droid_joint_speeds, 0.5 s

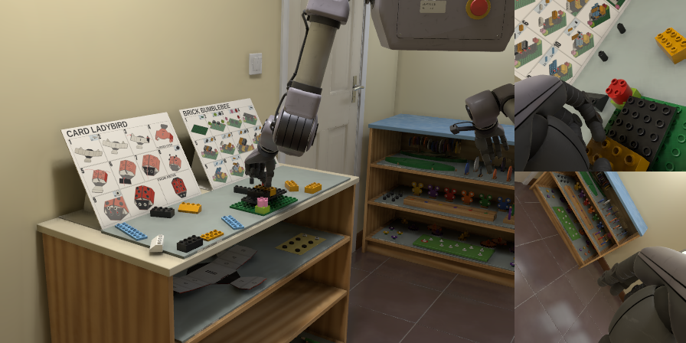R joints -19 6 125 158 68 -166, 377 -259 971, 3 -32 -95, 96 -24 11, 96, tips 15 -12 123, 26 105 124, 5 106 125, -16 106 122, -40 102 103. L joints -12 14 92 -9 -48 39, 402 403 868, 0 0 -100, -89 -46 -1, 7, tips 15 -30 108, 22 -61 109, 5 -43 73, -11 -40 65, -27 -38 59. Torso joints 635. Base. Camera -1301 284 1361, 96 8 -25, 9 -100 1

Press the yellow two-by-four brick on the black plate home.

[-0.01, 0.02, 0.01, 0.01, 0.01, 0.01, 0.00, 0.000, 0.000, 0.000, 0.000, 0.000, 0.000, 0.000, 0.000, 0.000, 0.000, 0.000, 0.000, 0.000, 0.000, 0.000, 0.00, -0.06, -0.18, -0.09, 0.18, 0.05, 0.98, 0.001, -0.012, -0.003, 0.000, 0.011, -0.005, 0.000, -0.001, -0.005, 0.000, 0.000, -0.004, 0.000, 0.000, -0.005, -0.001, 0.000, 0.000, 0.000]
